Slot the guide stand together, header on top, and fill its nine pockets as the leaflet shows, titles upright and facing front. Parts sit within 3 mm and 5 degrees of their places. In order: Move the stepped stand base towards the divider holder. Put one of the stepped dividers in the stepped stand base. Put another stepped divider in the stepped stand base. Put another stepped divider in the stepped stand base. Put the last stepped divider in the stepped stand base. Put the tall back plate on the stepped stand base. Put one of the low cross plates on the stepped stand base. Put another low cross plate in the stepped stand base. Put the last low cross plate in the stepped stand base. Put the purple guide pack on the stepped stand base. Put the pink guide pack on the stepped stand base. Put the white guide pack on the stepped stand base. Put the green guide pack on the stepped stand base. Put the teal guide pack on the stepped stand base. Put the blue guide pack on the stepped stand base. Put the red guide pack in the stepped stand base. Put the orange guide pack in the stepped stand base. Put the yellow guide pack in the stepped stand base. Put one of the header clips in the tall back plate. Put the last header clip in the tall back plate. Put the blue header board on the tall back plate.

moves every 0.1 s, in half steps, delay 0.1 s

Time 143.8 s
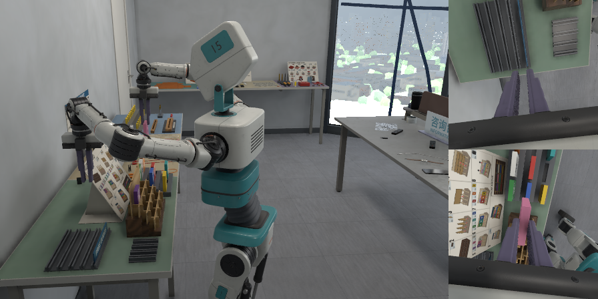C518 R403621721498600501600502508015e476567739 L376638586500600501600500508014e426588532

R502486397498500501500
R502486397
R502492397499500503500
R504502396
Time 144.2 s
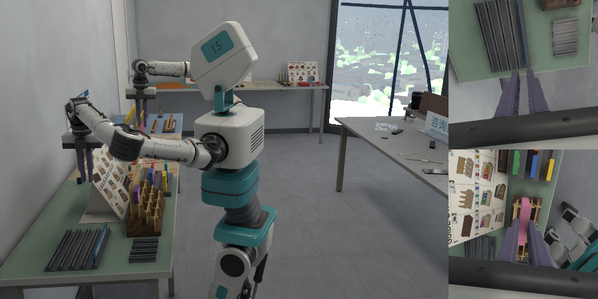C518 R404618698497600500600503508015e473563730 L376638586500600501600500508014e426588532

R503516398e481490450
R501530402e479496451
R501550412498500501500e478504461
R502568426
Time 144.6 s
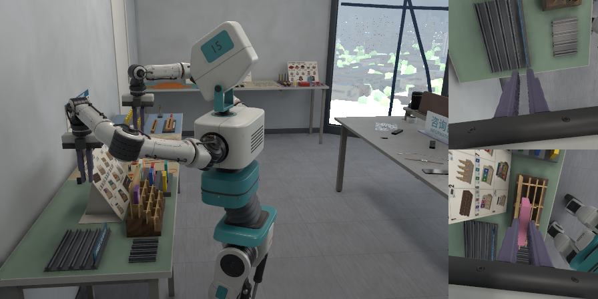C518 R405623676497600501600503508015e469561719 L376638586500600501600500508014e426588532

R500584444
R499592460
R500592476
R501584487
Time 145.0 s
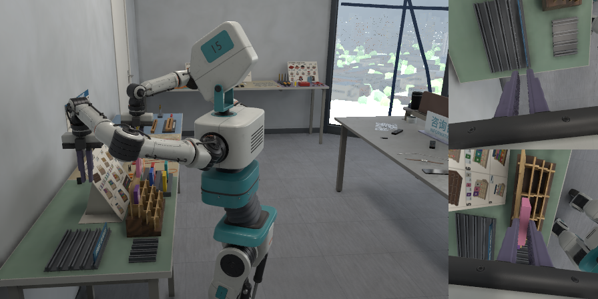C518 R405642664497600500600503508015e463565714 L376638586500600501600500508014e426588532

R501564494e489516498
R499542498
R500524500
R500514500
